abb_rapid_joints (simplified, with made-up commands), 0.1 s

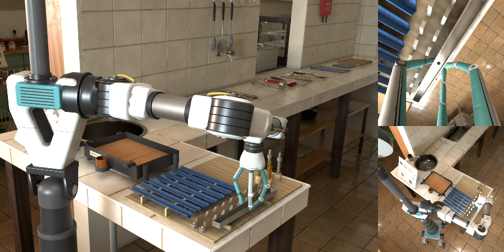R joints 81 119 -100 106 -91 71 -73, 202 -606 43, 0 0 -100, -50 -87 0, 21, tips 0 -25 199, 4 12 195, -5 12 195. Torso joints 465. Base. Camera -1115 -669 743, 93 20 -31, 21 -98 2
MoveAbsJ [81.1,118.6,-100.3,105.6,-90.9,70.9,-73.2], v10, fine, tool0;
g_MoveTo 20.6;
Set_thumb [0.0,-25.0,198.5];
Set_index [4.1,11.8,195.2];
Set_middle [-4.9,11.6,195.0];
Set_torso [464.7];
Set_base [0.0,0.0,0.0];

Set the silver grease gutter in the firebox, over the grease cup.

MoveAbsJ [81.8,120.0,-93.0,107.5,-89.3,78.9,-69.6], v300, fine, tool0;
g_MoveTo 5.7;
Set_thumb [0.0,4.7,188.6];
Set_index [-13.2,-7.3,185.1];
Set_middle [12.2,-6.9,184.9];
Set_torso [466.5];
Set_base [0.0,0.1,0.0];
